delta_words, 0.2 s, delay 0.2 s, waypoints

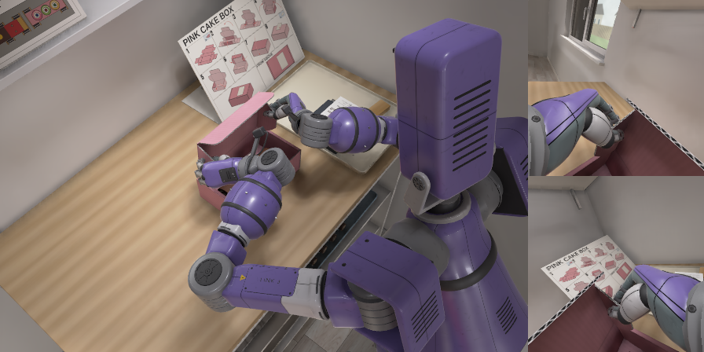R -8 996 959, -74 59 32, 38 -3 92, 0, tips 17 39 124, 18 54 126, 4 51 124, -12 55 120. L -164 996 788, -39 59 71, 89 3 46, 0, tips 17 -40 123, 21 -56 125, 4 -52 124, -12 -56 121. Base. Camera 1178, -2 80 60, 100 2 0

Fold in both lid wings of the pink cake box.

R right 15 down 31 near 22 tipaway 3 tipleft 4 open 1t499509497i501488496m500500500r500500500 L right 24 down 31 near 12 tipaway 3 tipleft 4t498490497i499512496m500503500r500499500 B500500500
